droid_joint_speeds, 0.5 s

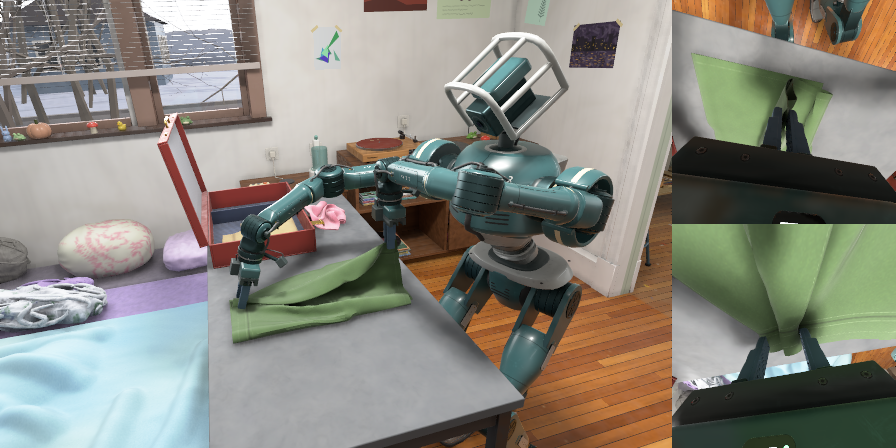R joints 87 34 -97 53 -99 68 -138, 664 -336 23, 29 -11 -95, 34 94 -1, 44. L joints 108 -12 -92 91 107 -84 81, 292 -151 138, 0 0 -100, 35 94 0, 8. Torso joints 287. Base. Camera 1015 629 666, -53 -75 -40, -81 59 -5

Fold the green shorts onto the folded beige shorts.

[0.00, 0.11, 0.01, 0.05, 0.01, -0.01, -0.06, 0.60, 0.00, 0.00, 0.00, 0.00, 0.00, 0.00, 0.00, 0.96, 0.000, 0.000, 0.000, 0.000]
